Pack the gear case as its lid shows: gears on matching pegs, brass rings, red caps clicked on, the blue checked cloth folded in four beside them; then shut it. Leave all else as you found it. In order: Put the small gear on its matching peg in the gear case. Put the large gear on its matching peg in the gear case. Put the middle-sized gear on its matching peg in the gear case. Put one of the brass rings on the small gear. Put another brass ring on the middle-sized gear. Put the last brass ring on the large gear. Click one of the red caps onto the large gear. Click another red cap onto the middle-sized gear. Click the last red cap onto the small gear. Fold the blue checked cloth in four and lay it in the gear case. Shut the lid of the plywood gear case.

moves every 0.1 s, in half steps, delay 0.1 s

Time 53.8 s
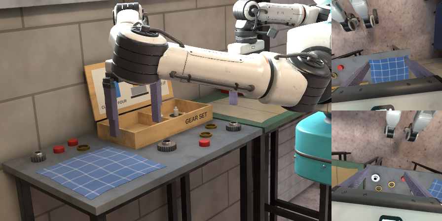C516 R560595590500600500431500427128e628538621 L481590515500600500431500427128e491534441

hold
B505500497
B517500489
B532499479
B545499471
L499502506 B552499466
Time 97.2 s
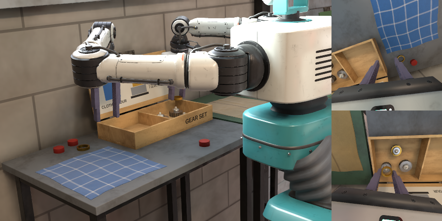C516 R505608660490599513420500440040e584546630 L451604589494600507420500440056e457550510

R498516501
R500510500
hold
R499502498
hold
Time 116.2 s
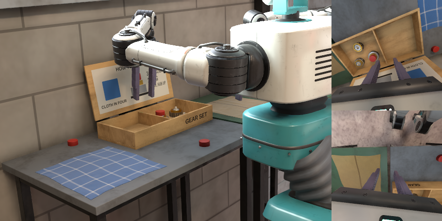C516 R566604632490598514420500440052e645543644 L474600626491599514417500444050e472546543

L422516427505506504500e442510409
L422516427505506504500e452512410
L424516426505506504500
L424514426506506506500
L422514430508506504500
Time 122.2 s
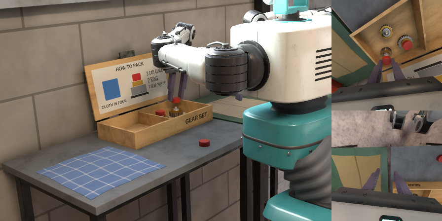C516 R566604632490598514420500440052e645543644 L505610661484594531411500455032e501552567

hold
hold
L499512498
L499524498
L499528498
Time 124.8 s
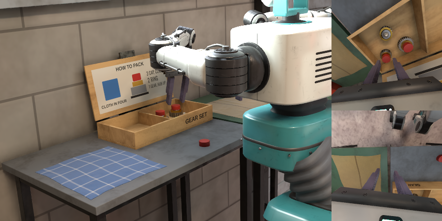C516 R566604632490598514420500440052e645544644 L506609658484594531411500455045e497551565

L519466425491490494500
L524494410488484489500e451488466
L527512403486484490500e452496465
L526518398486486490500
L528518397487488492500
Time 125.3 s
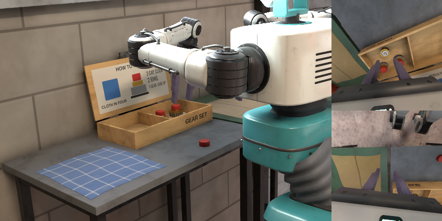C516 R566604632490598514420500440052e645544644 L513607631488597520417501444050e483549555

L528520397487488492500
L529520399487486492500
L529518399487486492500
L528518397486488490500e468510463
L526518398486488490500
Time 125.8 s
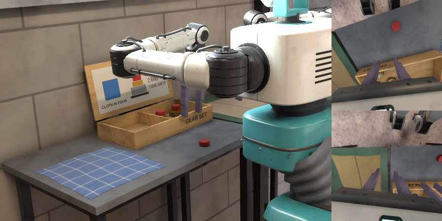C516 R566604632490598514420500440052e645544644 L520612603494599509425501434050e473552545

L529518399487486492500
L528520402489488491500
L524524417490490492500
L518526437491492494500
L511522466
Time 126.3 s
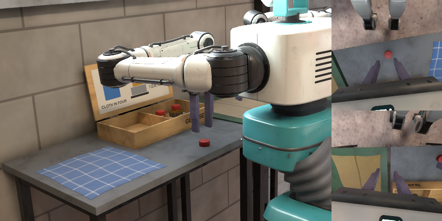C516 R566604632490598514420500440052e645544644 L526617582499600502431500428050e467557536

L505516489
hold
L500502500
hold
hold
L500516500
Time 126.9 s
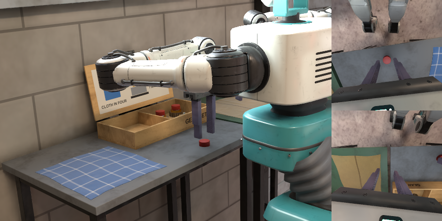C516 R566604632490598514420500440052e645544644 L526619581500600500431500427050e467558536

L501530497
L501532497
L500528500
L500516500
L500506500
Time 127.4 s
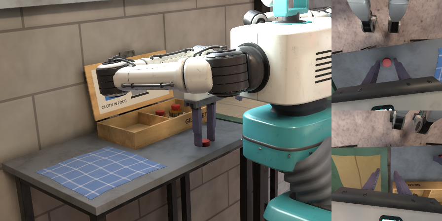C516 R566604632490598514420500440052e645544644 L526626581500600500431500427050e467562535

hold
L500500500500500500460
L500500500500500500460
L500500500500500500460
hold
L500500500500500500462
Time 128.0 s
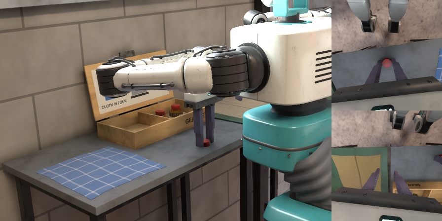C516 R566604632490598514420500440052e645544644 L526626581500600500431500427032e467562535

hold
L500496500
L499480503
L498460508e503474508
L493444529e509462518
L488438554
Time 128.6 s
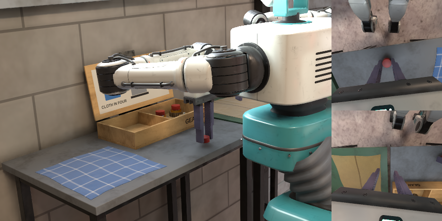C516 R566604632490598514420500440052e645544644 L526620582500600500431500427032e467557537

L483454576
L478474589
L477484595
L476488598
L477488599
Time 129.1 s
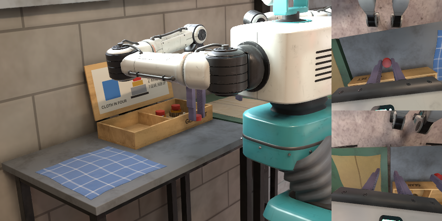C516 R566604632490598514420500440052e645543644 L521610605500600499431500427032e476553548

L476488598
L476488598
L476490598
L479498584
L484508566
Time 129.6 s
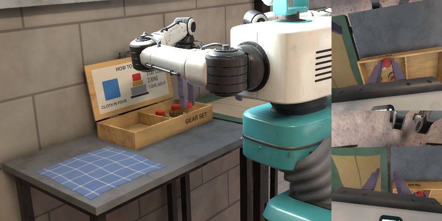C516 R566604632490598514420500440052e645543644 L514607633501600499431500427032e493550562

L489514538
L496516512
L498516501
L498512501
L500506500
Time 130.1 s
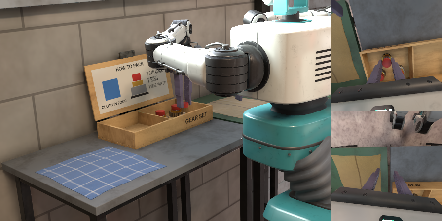C516 R566604632490598514420500440052e645543644 L513611638500600500431500427032e497551565

hold
hold
hold
L500512500
L501526502
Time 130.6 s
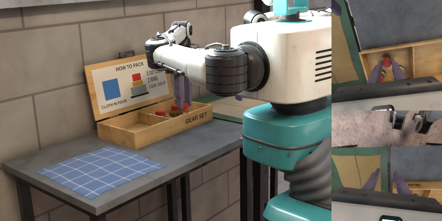C516 R566604632490598514420500440052e645543644 L513612638500600500431500427032e497552565

L501528502
Re500502500 L502524499e500504500
L502524499
L500528500
L500532500
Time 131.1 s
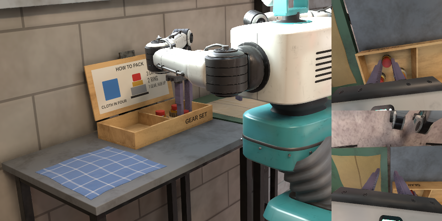C516 R566604632490598514420500440052e645544644 L513618638499600501431500427032e497554565

L500540500
L500536500
L502526499
L502516499
L502508499497500499513
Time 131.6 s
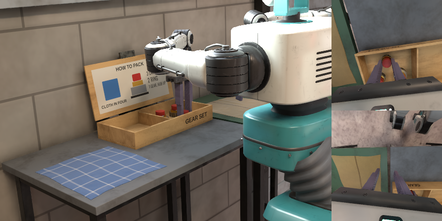C516 R566604632490598514420500440052e645544644 L513618638499600501431500427032e496554564

L502504499
L501500502
hold
hold
hold
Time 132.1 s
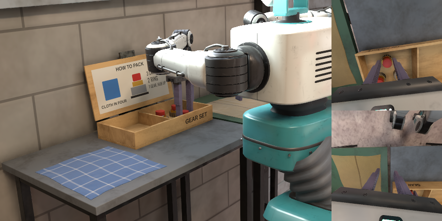C516 R566604632490598514420500440052e645544644 L513618638499600500431500427045e497554565

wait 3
L501476497
L499452496500500500490
L498438479500504500500
L496438457499510498500
L491460436499522498500e437478456
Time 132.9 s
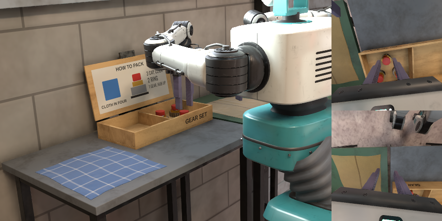C516 R566604632490598514420500440052e645544644 L513607635499600500430500429035e492549562

R496500501500502500484 L490486420500532500500e426494443
R478500503500506500500 L488502407498536501500e425506435
R456500506500510500500 L487506398497538499500e429510430
R431502508500514500500 L487508394497538499500e435514428
R408502511501520502500 L489508394497538499500e444512427
